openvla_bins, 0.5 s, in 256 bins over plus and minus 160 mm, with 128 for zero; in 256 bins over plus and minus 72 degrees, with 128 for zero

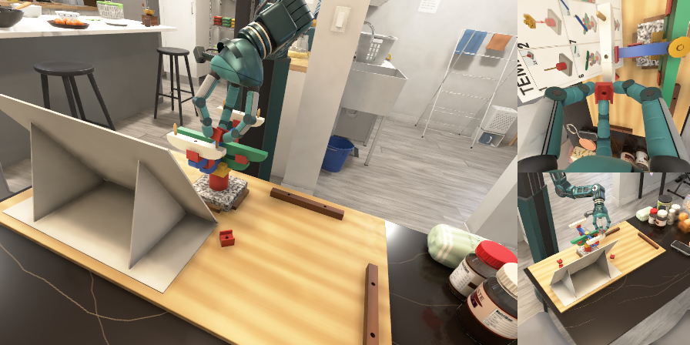R -72 -75 476, -32 91 27, 79 10 60, 25, tips 0 -22 152, 20 12 152, -15 9 151. Base. Camera 444, 12 -84 -54

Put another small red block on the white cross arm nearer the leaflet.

126 128 126 148 140 113 17 128 128 128 128 128 128 128 128 128 128 128 128
